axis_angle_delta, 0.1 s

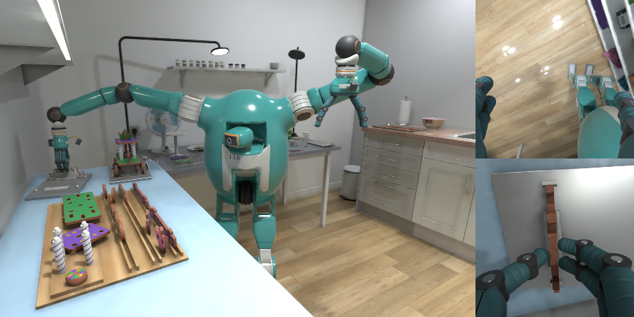R 77 -808 63, 2 1 -100, 95 31 2, 9, tips 0 -15 146, 12 12 147, -12 12 147. L 316 314 299, 0 0 -100, 0 -100 0, 126, tips 0 75 145, 12 -74 147, -12 -74 147. Base. Camera 1250 3 414, -97 -3 -25, -3 100 0

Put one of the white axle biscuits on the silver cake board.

right position: 0.0 0.0 0.0; gripper: 1.9; thumb: 0.0 -0.3 0.0; index: 0.0 0.6 0.0; middle: 0.0 0.6 0.0
left position: 0.0 0.0 0.0
base: 0.0 0.0 0.0
